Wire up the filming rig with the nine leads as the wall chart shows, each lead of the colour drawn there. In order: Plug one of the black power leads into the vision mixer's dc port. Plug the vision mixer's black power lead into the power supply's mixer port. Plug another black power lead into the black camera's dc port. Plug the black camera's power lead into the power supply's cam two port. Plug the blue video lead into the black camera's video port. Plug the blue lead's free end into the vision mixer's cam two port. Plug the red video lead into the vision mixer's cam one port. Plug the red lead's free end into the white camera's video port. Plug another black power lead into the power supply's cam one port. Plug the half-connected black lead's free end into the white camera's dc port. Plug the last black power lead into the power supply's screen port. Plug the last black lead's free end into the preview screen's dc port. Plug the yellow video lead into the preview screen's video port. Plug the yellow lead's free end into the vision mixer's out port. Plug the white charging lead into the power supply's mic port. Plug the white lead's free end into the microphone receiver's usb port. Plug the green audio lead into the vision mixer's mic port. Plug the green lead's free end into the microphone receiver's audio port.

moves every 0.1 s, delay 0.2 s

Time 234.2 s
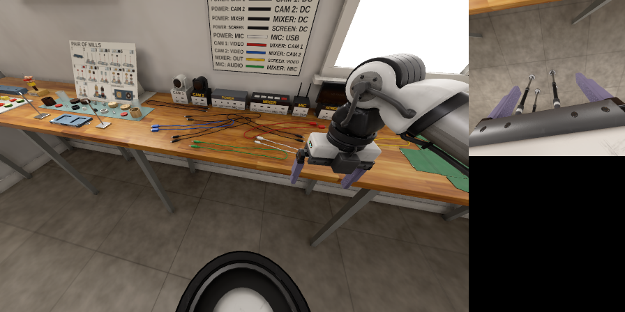C544 R551577305499600500599501487110e580540223

hold
R500498500
R500493500e500492500
R500485500e500484500
R500477500e500477500
R500472500e500476501
R500472500e500475501
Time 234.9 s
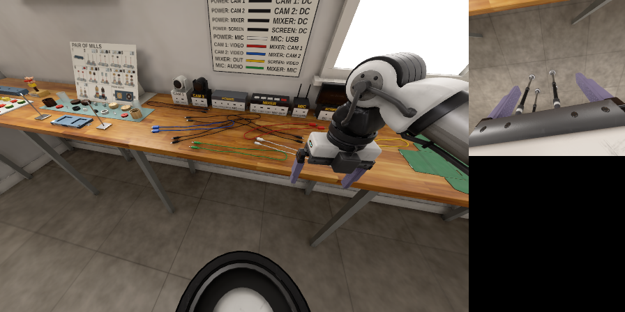C544 R551577305499600500599501487110e580540223

R500474500e500476500
R500476500e500476500
R500476500e500476500
R500476500e500476500
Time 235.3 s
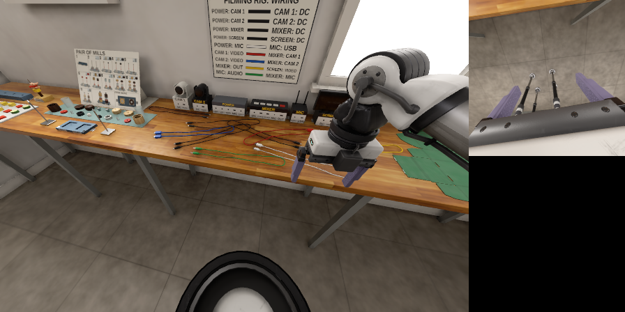C544 R551576305499600500599501487110e580540224

R500477500e500477500
R500478500e500477500
R500480500e500478499
R500485500e501480499
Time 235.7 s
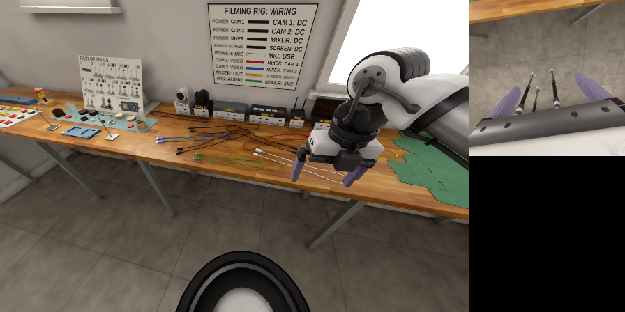C544 R551576305499600500599501487110e580540224

R500492500
R500498500
hold
hold
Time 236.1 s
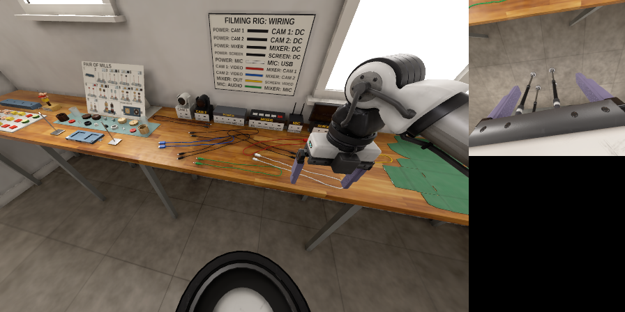C544 R551578305499600500599501487110e580540223

hold
hold
Re502504502
Re508514507
Re513523512
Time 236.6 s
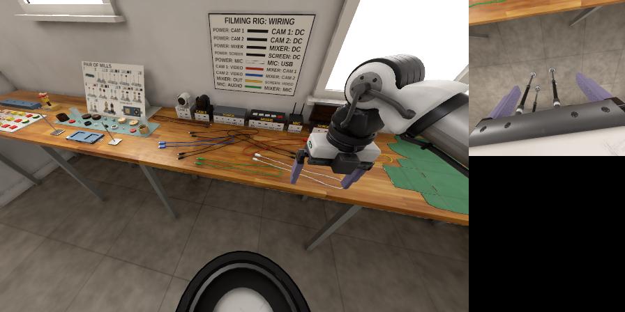C544 R551577305499600500599501487110e580540223

Re512522512
hold
hold
hold
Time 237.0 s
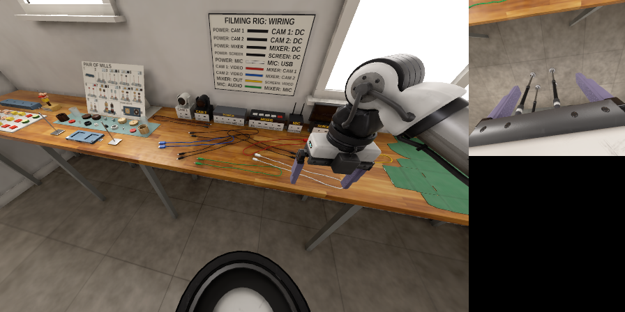C544 R551578305499600500599501487110e584547227

B502501500
B508503499
B518507497
B530512494
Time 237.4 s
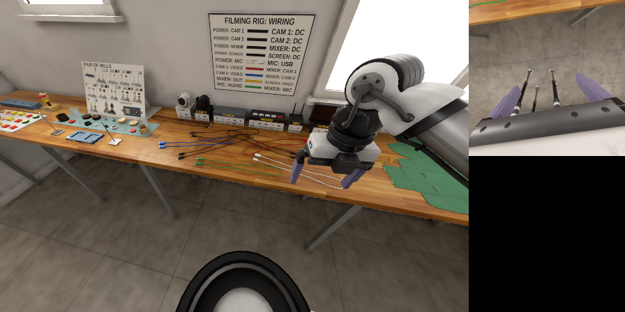C544 R551577305499600500599501487110e584548227

B540516492
B549520491
B556522490
B562524489
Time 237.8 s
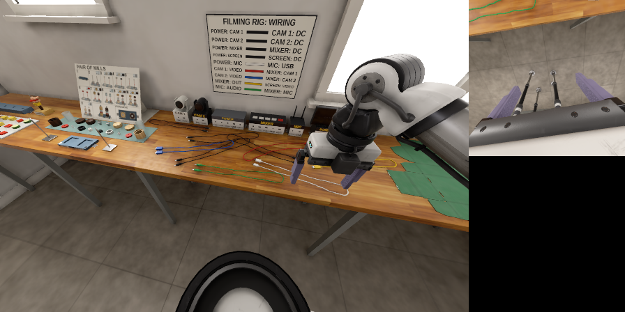C544 R551577305499600500599501487110e585548225

B566526488
B568527488
B567527488
B566526488
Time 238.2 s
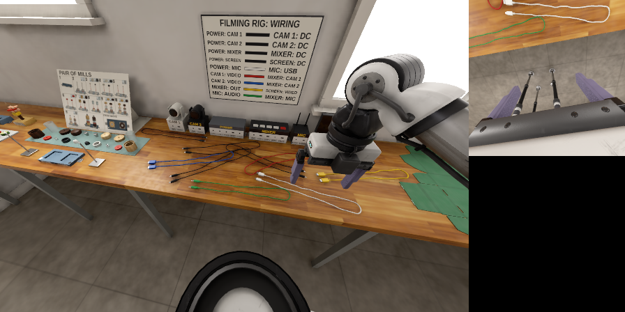C544 R551577305499600500599501487110e585548224

B562524488
B557522489
B550520491
B542517493
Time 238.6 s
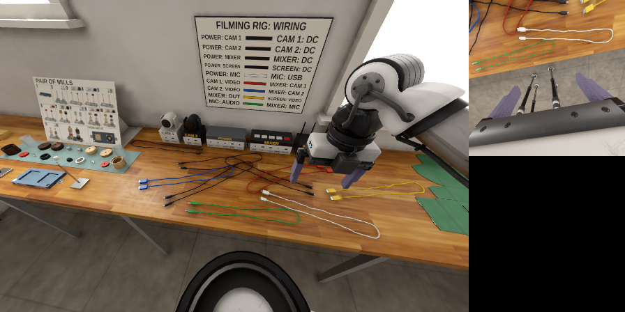C544 R551577305499600500599501487110e585548224

R500499499 B533513494
B522509496
B511504498
hold
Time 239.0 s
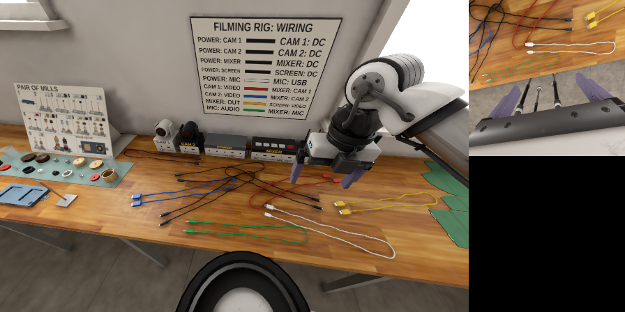C544 R551577305499600500599501487110e585548226

hold
hold
hold
hold
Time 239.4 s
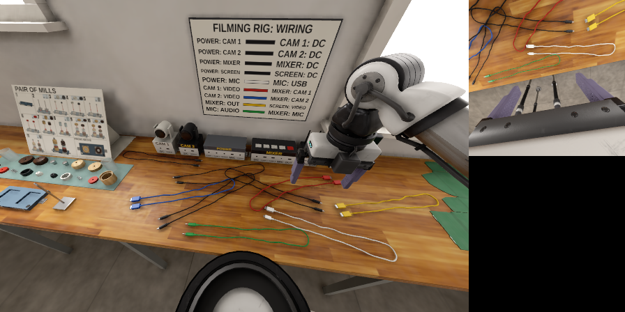C544 R551577305499600500599501487110e584548228

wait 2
R499500500
R496501501500500502500
R490502502499501504500
R484504504499502508500e501500505
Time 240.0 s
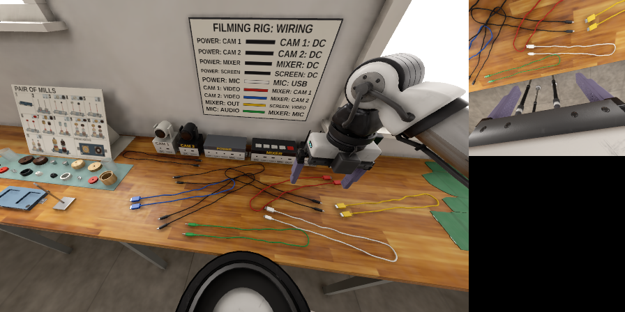C544 R551577305499600500599501487110e584548227

R478505505498502510500e501499506
R471505506498503514500e502501508
R464504506497504516500e503503512
R458502507495505519500e503502514
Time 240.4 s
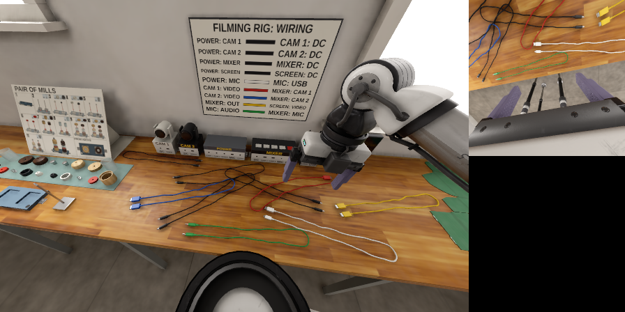C544 R545579307490599499598510485110e585548229

R453499506493507522500e502501516
R448495506490509525500e503502517
R445491506488511527500e503504519
R443485507484512528500e503503521
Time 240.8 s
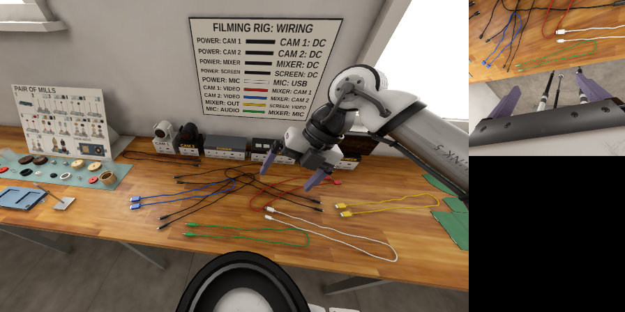C544 R529579309466594494592532477110e586548235

R442478509480514529500e502502523
R442472512476516530500e502503524
R444467516471519531500e501506527
R446461524466520531500e502509530
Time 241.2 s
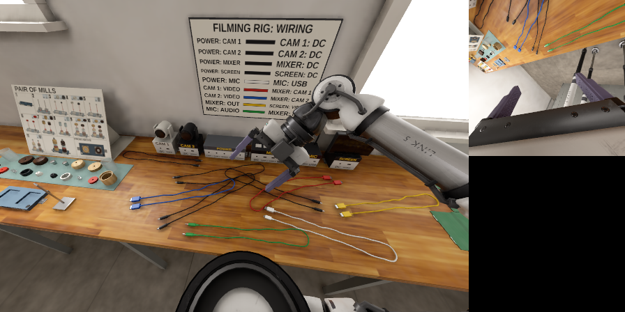C544 R506574312432572485569556455110e587549243

R448456537459522533500e502517538
R450456551453522533500e501525547
R453463561449521532500e498536555
R456473567446518529500e494543558
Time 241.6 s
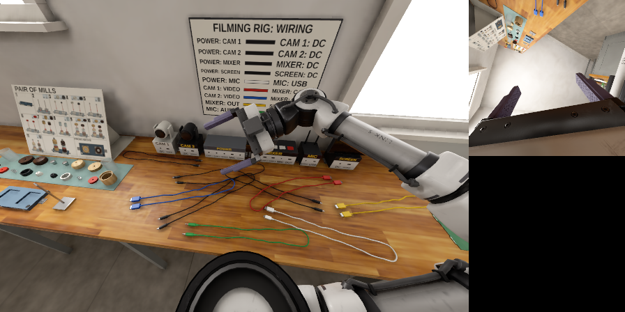C544 R485559322406529483529547417110e587552256

R457486570443514527500e487547561
R456502571438511524500e480550561
R452520570434508521500
R448538564432506518500
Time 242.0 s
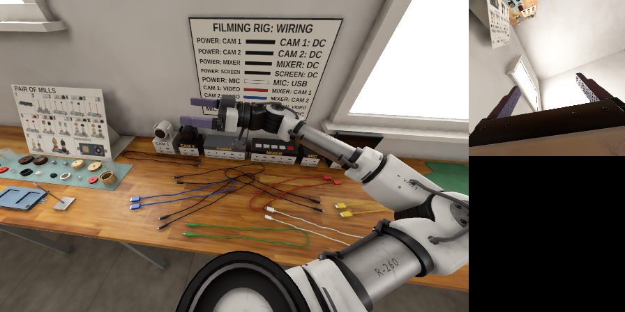C544 R467547347402483503500481402110e584566279

R443557556430505514500
R438574544429504510500
R433589527429503505500
R431600507430501500500
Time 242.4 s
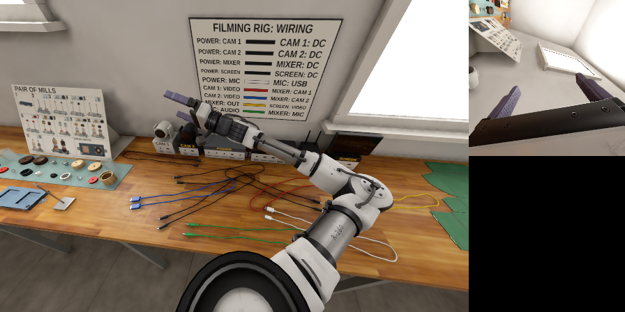C544 R446561373409475533509411456110e572584301

R432606486432501496500
R441604471437502490500
R457594466446503484500e458516522
R481575476457504478500e469495520
